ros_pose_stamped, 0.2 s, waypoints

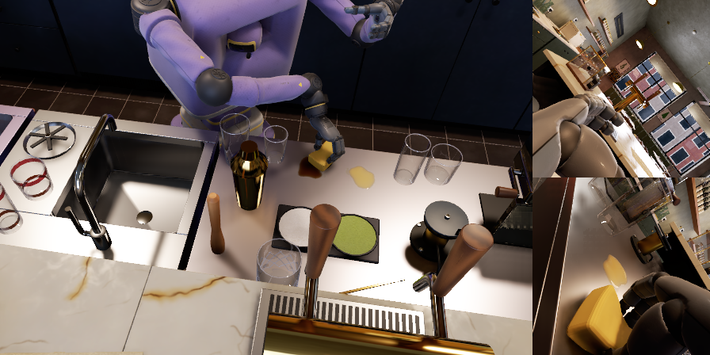R 581 -8 220, 16 -29 -94, 98 12 13, 35, tips 16 15 106, 26 65 107, 7 65 107. L 536 86 596, -15 -98 11, -99 15 1, 83, tips 17 11 104, 26 -92 107, 7 -92 107. Camera 1187 -716 1212, -49 40 -77, 60 80 3
right_pose: {position: {x: 0.5813, y: -0.0081, z: 0.2196}, orientation: {x: 0.660, y: 0.732, z: -0.056, w: 0.161}}
right_gripper: {position: 0.0352}
right_thumb: {thumb_x: 0.0161, thumb_y: 0.0146, thumb_z: 0.1059}
right_index: {index_x: 0.0263, index_y: 0.0654, index_z: 0.1073}
right_middle: {middle_x: 0.0072, middle_y: 0.0654, middle_z: 0.1073}
left_pose: {position: {x: 0.5360, y: 0.0865, z: 0.5956}, orientation: {x: 0.436, y: -0.504, z: 0.484, w: 0.568}}
left_gripper: {position: 0.0826}
left_thumb: {thumb_x: 0.0167, thumb_y: 0.0108, thumb_z: 0.1042}
left_index: {index_x: 0.0263, index_y: -0.0917, index_z: 0.1066}
left_middle: {middle_x: 0.0072, middle_y: -0.0917, middle_z: 0.1066}

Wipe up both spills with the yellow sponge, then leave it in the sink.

right_pose: {position: {x: 0.5568, y: -0.0391, z: 0.2173}, orientation: {x: 0.712, y: 0.681, z: -0.072, w: 0.154}}
right_gripper: {position: 0.0206}
right_thumb: {thumb_x: 0.0173, thumb_y: 0.0207, thumb_z: 0.1059}
right_index: {index_x: 0.0263, index_y: 0.0609, index_z: 0.1059}
right_middle: {middle_x: 0.0072, middle_y: 0.0621, middle_z: 0.1060}
left_pose: {position: {x: 0.5359, y: 0.0861, z: 0.5959}, orientation: {x: 0.436, y: -0.504, z: 0.484, w: 0.567}}
